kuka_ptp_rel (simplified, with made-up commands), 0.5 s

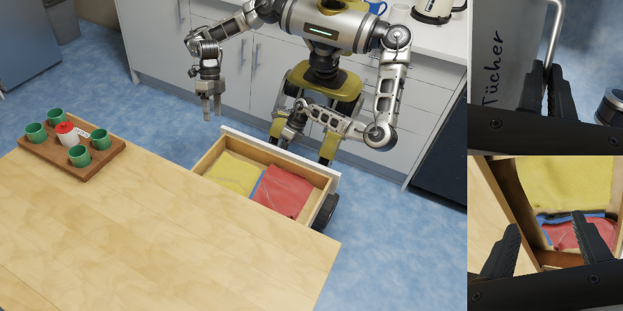R joints 39 51 -31 121 -115 92 135, 438 -207 921, 33 26 -91, -94 -1 -34, 55. L joints 49 18 -107 116 15 -84 19, 280 -9 706, 41 -14 -90, -91 -1 -42, 8. Torso joints 379. Base. Camera 1186 333 1691, -59 -36 -72, -53 85 1

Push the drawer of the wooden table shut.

L: PTP_REL {A1 2.12, A2 0.32, A3 0.63, A4 -4.95, A5 -3.03, A6 3.69, A7 -2.44}
L: GRIP(0.0)
